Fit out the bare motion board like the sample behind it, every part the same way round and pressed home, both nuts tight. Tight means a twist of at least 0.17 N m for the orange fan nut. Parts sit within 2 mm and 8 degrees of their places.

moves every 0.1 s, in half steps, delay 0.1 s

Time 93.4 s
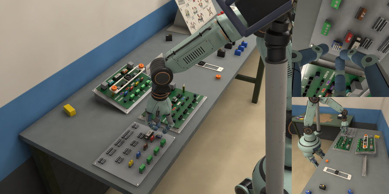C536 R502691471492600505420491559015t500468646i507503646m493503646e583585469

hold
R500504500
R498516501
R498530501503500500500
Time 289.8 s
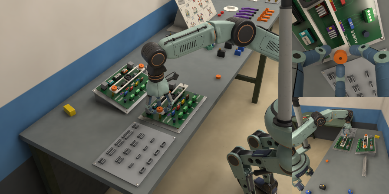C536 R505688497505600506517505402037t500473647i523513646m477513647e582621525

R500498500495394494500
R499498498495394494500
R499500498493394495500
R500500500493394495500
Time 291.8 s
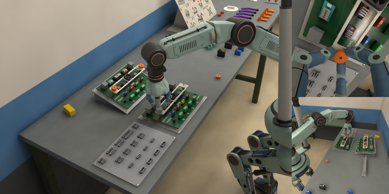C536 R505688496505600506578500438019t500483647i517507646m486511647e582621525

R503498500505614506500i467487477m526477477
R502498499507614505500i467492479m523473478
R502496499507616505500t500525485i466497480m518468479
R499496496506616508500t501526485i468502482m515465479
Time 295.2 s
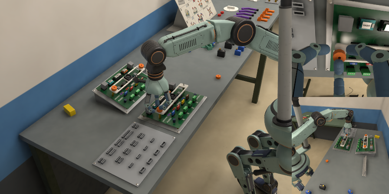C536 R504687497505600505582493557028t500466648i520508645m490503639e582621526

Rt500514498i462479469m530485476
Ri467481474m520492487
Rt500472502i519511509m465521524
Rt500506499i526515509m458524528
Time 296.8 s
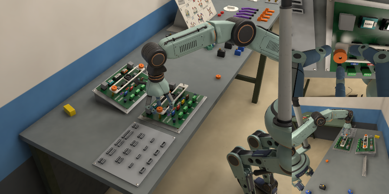C536 R505688497505600506581492558041t500474647i523514647m471517648e582621525

hold
hold
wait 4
R500500500500498500500
R500500500500494500500
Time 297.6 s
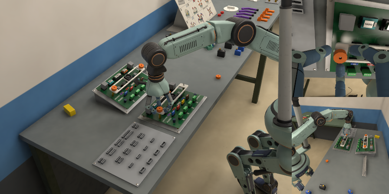C536 R505688496505600506581492558036t500474647i523514647m477513647e582621525

R500500500499484498500
R500500500497448497500
R500500500495408494500
R500500500495388494500
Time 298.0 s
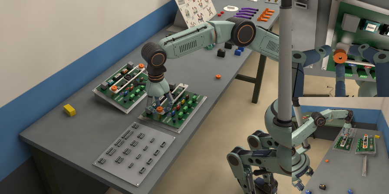C536 R505688497505600506568492572036t500474647i523514647m477513647e582621525

R500500500493386495500
R500498500492386494500
R500500500494386492500
R500502500495384494500
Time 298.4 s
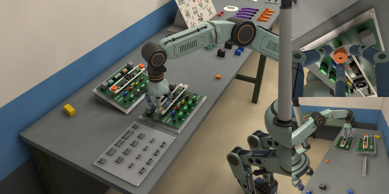C536 R505688496505600506490495599036t500474647i523514647m477513647e582621525

R500500500493384495500
R500498500492384494500
R500500500494384492500
R500502500495386494500
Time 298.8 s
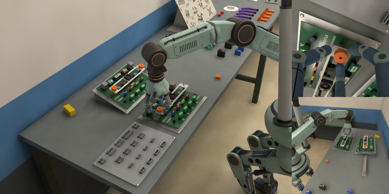C536 R505688496505600506417501556036t500474647i523514647m477513647e582621525

R500500500493386495500
R500498500492386494500
R500500500494384492500
R500502500495384494500
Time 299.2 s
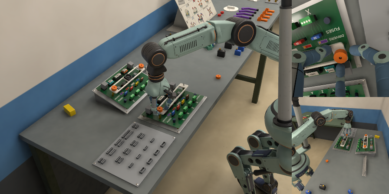C536 R505688496505600506404507473036t500474647i523514647m477513647e582621525

R500500500493386495500
R500498500492386494500
R500500500495386494500
R500502500495386494500
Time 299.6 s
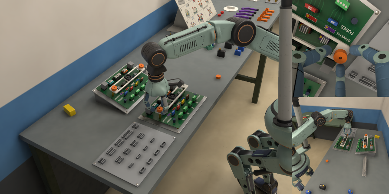C536 R505688496505600505459507409036t500474647i523514647m477513647e582621525

R500500500495384494500
R500500500493386495500
R500500500492386494500
R500500500494384492500
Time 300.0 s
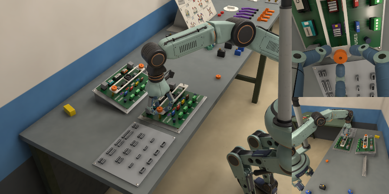C536 R505688496505600506543503410036t500474647i523514647m477513647e582621525

R500500500495386494500
R500498500493386495500
R500498500493392495500
R500500500496432495500
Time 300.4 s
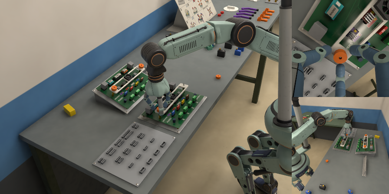C536 R505688496506600506597496475036t500474647i523514647m477513647e582622525

R499502498499476498500
hold
hold
Rt500506500i496497500m505497500
R500500500500502500500
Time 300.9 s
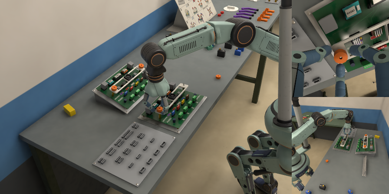C536 R505688496506600506600494505036t500474647i523514647m477513647e582622525

R500500500500504500500t500506500i496497500
R500498500500506500500t500506500i496497500m505497500
R500500500501510502500t500505500i496498500m505497500
R501500502501520502500i495498500m505497500
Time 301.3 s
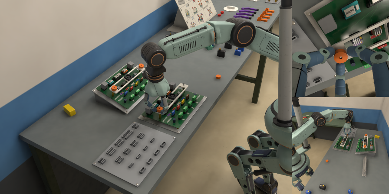C536 R505688496506600506600494502024t500481647i518510647m482510647e582622525

R501500502503558503500t500502499i499500499m502499499
R500502500505594503500t500512494i487493493m513492492
R500502500507610505500t500522488i475487484m524484483
R500500500508616506500t500528483i468484477m530479476
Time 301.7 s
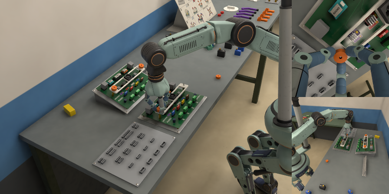C536 R505688496505600506596496472022t500481648i517509647m485511647e582622525

R501498502508616506500m526477477
R503498500505614506500i466491478m522474479
R502496499505616506500i466496479m519470479
R502496499507616505500t500523487i469502484m513468483
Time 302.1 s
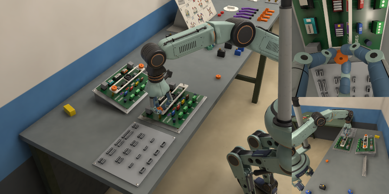C536 R504689497505600506532504405018t500484646i517498644m495517644e582621525

R497496497506616508500t501526484i469505483m513463479
R496494495506616508500t500524485i473498483m516472481
R492492496506616508500
R490492498505616506500i478501487m510475486
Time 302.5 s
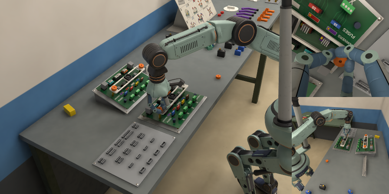C536 R506689497506600507448509415013t500486645i509491640m505517640e582621525

R490492500505616509500t500525486i478502487m507475488
R489494499505616509500m499485497
R489494499506614508500m499487497
R488498502506616508500t500524486i476501486m502486495
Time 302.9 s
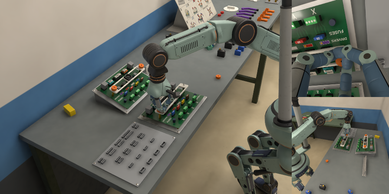C536 R506688496506600506401507485009t500489645i508490639m512505633e582621525

R487500500506614508500t500525485i475501485m504486494
R486500499506616508500t500525485i474501484m506487493
R485500497506616508500i473502484
R484502500506616508500i473502483
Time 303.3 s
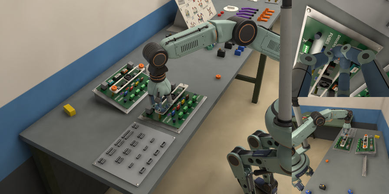C536 R507688496506600506424501565008t500491646i509488640m511502634e582621525

R484502506508614509500
R482502507508616509500
R485502510508616509500
R486502514508616509500
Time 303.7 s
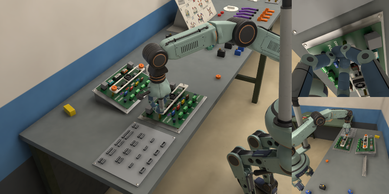C536 R507688495506600506489495599007t500493645i509487640m512502634e582621525

R486502517508618506500
R485502520508610506500
R488502523505568503500t500495502i496517507m484501512
hold
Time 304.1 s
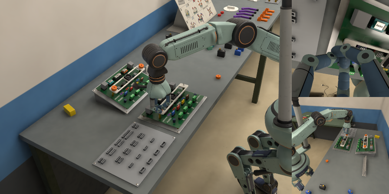C536 R506688493506600505575492566006t500496643i509486639m512501634e582621524

Rm485501512
R495506522503502500500t500505499i492515502m488501507
Rt500518492i480508493m504496497
Rt500528484i470501481m514490486
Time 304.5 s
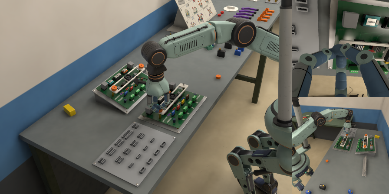C536 R504687495505600505582493557006t500488648i511488643m504499640e582621525

Rt500530481i467497477m517488483
Rt500519487i476501485m507493492
Rt500498496i495512498m486505504
Rt500484500i511522504m471513509
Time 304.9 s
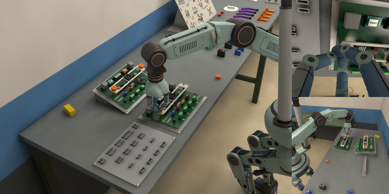C536 R504687494504600505582494557005t500492646i509487642m508500637e582622524

Rt500482501i514523506m471514510
Rt500485502i514523507m471514510
Rt500494501i512518505m474515509
Rt500499500i503508501m473516509
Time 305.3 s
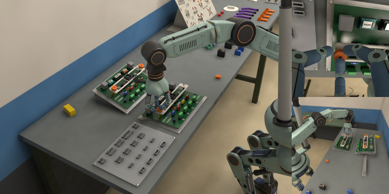C536 R504687497505600506582493556021t500474647i520507646m492503639e582621525

Rt500501500i500502500m472516509
Ri498499500m472516509
Rm472516508
Rm502499500
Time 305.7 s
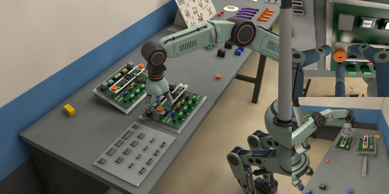C536 R505688496505600506582492556043t500473647i524514647m470517648e582622525

Rm513493498
Rm516492498
hold
hold
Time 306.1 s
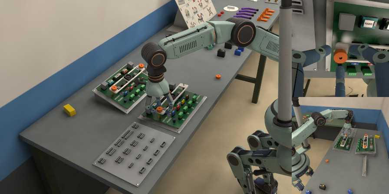C536 R505688496505600506582492557040t500474647i523513647m473516648e582622525

Rm502499499
hold
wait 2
R500500500500498500500m499500500
hold
